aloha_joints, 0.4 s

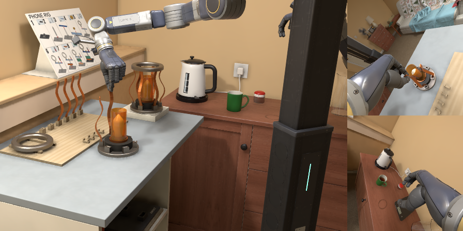R joints 89 46 -56 129 54 -91 10, 403 -337 382, 20 0 -98, 98 0 20, 46, tips 15 16 124, 23 77 125, 6 77 125, -10 41 66, -21 39 59. L joints 9 76 93 58 -114 -102 121, 339 510 226, -6 -2 -100, 99 16 -6, 0, tips 15 -40 124, 16 -54 125, 6 -45 64, -10 -42 57, -22 -42 53. Torso joints 789. Base. Camera -1107 981 637, 84 -43 -32, -44 -90 4
[0.157, 1.321, 1.629, 1.008, -1.987, -1.772, 2.104, 0.00, 0.015, -0.040, 0.124, 0.016, -0.054, 0.125, 0.006, -0.045, 0.064, -0.010, -0.042, 0.057, -0.022, -0.042, 0.053, 1.559, 0.799, -0.985, 2.255, 0.937, -1.583, 0.167, 0.48, 0.015, 0.016, 0.124, 0.023, 0.077, 0.125, 0.006, 0.077, 0.125, -0.010, 0.041, 0.066, -0.021, 0.039, 0.059, 0.789, 0.000, 0.000, 0.000]

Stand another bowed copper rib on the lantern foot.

[0.149, 1.319, 1.629, 0.995, -1.980, -1.781, 2.123, 0.00, 0.016, -0.047, 0.121, 0.018, -0.046, 0.123, 0.006, -0.045, 0.064, -0.010, -0.042, 0.057, -0.021, -0.041, 0.053, 1.559, 0.798, -0.985, 2.255, 0.937, -1.583, 0.167, 0.48, 0.015, 0.016, 0.124, 0.023, 0.077, 0.125, 0.006, 0.077, 0.125, -0.010, 0.041, 0.066, -0.021, 0.039, 0.059, 0.789, 0.000, 0.000, 0.000]
